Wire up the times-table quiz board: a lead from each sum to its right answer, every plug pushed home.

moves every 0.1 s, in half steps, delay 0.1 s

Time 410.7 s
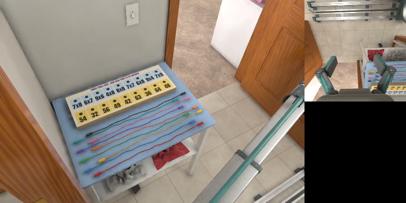C551 R640698384500600500413500451096e622646367

hold
B500498502
B500493507
B500486513
B499479520
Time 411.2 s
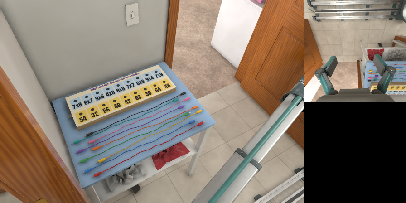C551 R639698386500600500413500450096e622646369

B499472526
B499465532
B497458538
B495453543
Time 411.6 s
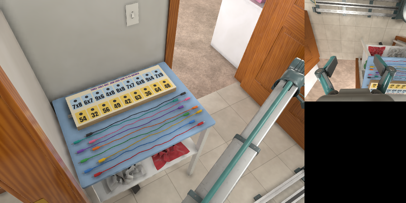C551 R636698407500600500418500443096e620646385

B493448547
B491443551
B488439554
B484437557
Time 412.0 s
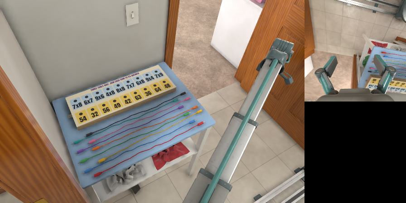C551 R630698433500600500426500433096e616646413

B480435559
B477434560
B475434561
B472436561
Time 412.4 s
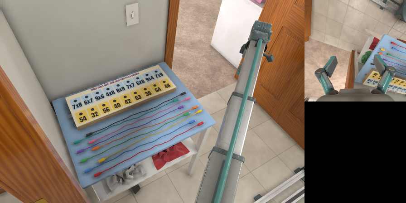C551 R618698469500600500441500419096e609646443

B468440560
B467443557
B467446555
B466452552
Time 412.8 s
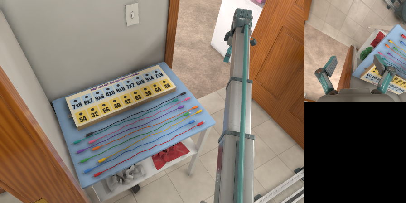C551 R604698493500600500457500410096e600646467

B467457549
B469462544
B471468539
B475473534
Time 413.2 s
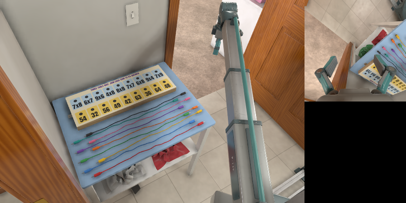C551 R591699507500600500471500404096e590646481

B479479529
B483484522
B488489515
B492494509
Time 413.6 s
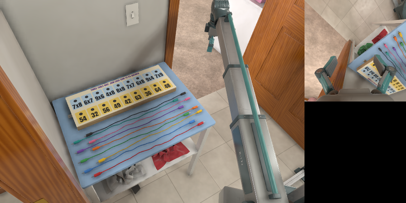C551 R583698512500600500478500402096e584646487

hold
hold
hold
hold
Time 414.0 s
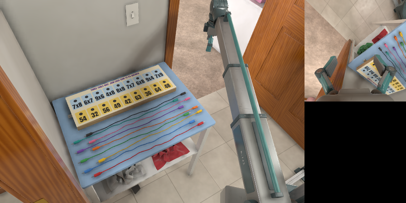C551 R582698513500600500479500402096e583646488

hold
hold
R489510490498496494488
R478520476499490487476
R460536459497482476500
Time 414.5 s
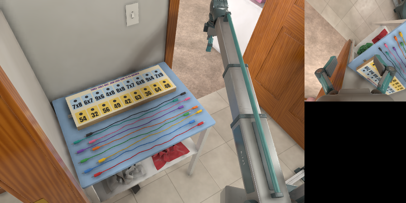C551 R582698512500600500479500402096e583646488

R450544447497476469466
R440548439498474463500
R438548435499472461477
R435546432499472461500
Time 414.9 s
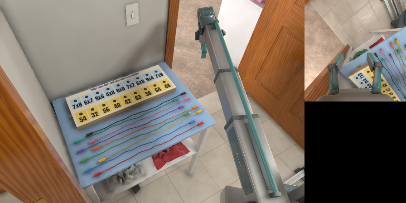C551 R574706504518598499493501400059e567653480

R434542430501472461482
R433544431502472463500
R433542431505472463481
R434542430505472463500
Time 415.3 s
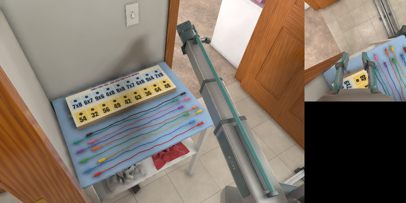C551 R562714492540591505510501401036e545664465

R434542430507472462490
R434544430510474463500
R435548432512472464500
R440556436512472464500
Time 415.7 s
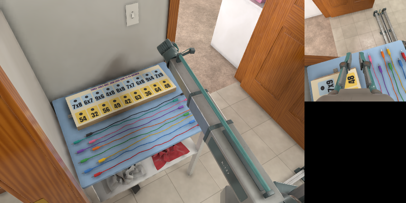C551 R550721480558580516527500404021e526677447

R446562442513472465500
R454568451514476470500
R464568459513480475500
R472560468506486484500
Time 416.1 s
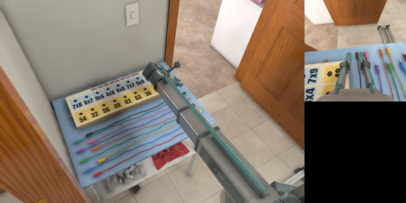C551 R540732469570564533543500410021e513694429

R478548476
R487528487
R494514494500500500500
hold
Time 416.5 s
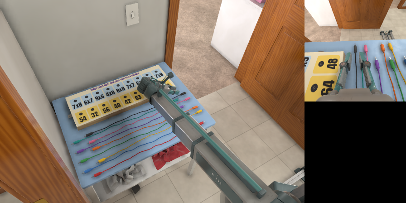C551 R536741465572557539548500412021e508705421

hold
hold
R512508507
R525518513
R537528521
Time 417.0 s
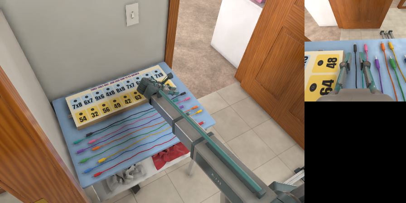C551 R536742465572557539548500412021e508705421

R542534525500498500500
R545540526
R542540525
R531534518
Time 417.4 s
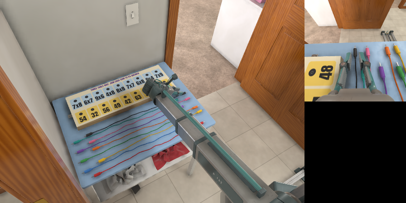C551 R542746468572557539548500412021e515710425

R519526511
R509518506
R504512502
hold
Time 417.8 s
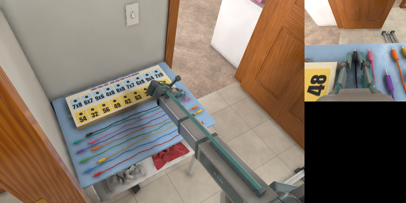C551 R548752471572557540549500413021e518715427

hold
R500502500500500500479
hold
hold
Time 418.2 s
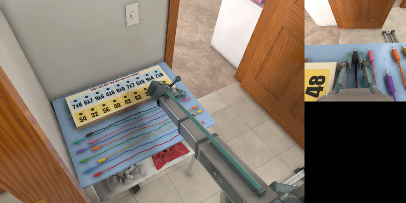C551 R548753471572557540549500413021e518715427

hold
hold
hold
hold
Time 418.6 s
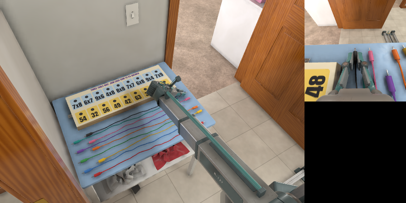C551 R548753471572557540549500413011e518715427

hold
R500484500498498504500
R500466500495498508500
R499452503490496518500
R498450504484494527500
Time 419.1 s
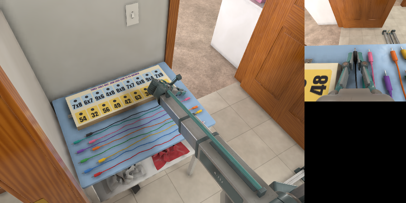C551 R548751471570559540549500413011e519712427

R495452508479492535500
R494454509476492537500
R492456510476492537500
R491456513476492537500
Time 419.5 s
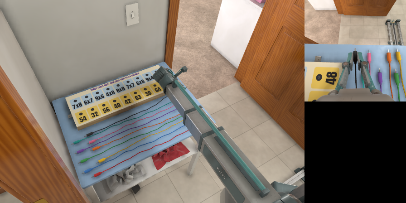C551 R547741473554577533553500415011e525697430

R489456512476492537500
R487458513476492537500
R484462515475492535500
R481464519475492535500
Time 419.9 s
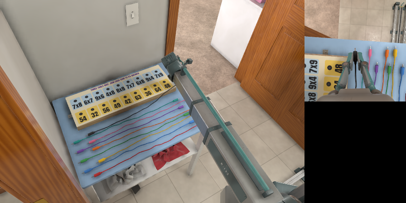C551 R545735474536590525557500418011e534683437

R477468519473492536500
R475468521473492536500
R473470522472492534500
R475472523472492534500
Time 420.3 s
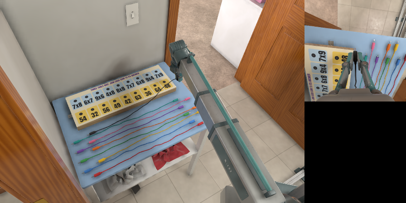C551 R541728478512599509561500421011e541674448

R472478523472492534500
R470484524472492534500
R467492526471492533500
R465498527471492533500
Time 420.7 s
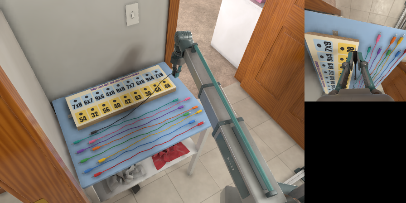C551 R537724482494600494565500424011e546669461

R465504527471492533500
R463508528471492533500
R465512527470492531500
R467518526470492531500
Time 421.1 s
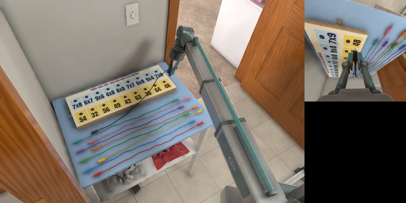C551 R529725487473593474569500428011e550672476

R471534521474492526500
R478550514481494519500
R487554509488496510500
R495548503
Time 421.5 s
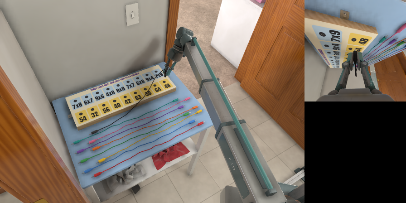C551 R525730490462584460572500431011e551682488

R498530501
hold
hold
hold
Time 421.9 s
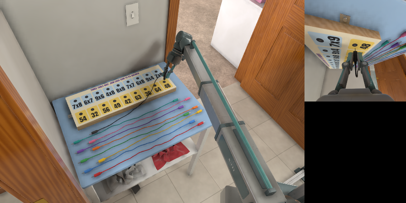C551 R524736491461582458573500431011e551689490

R501510502
R501516502
R501518502
R501514502
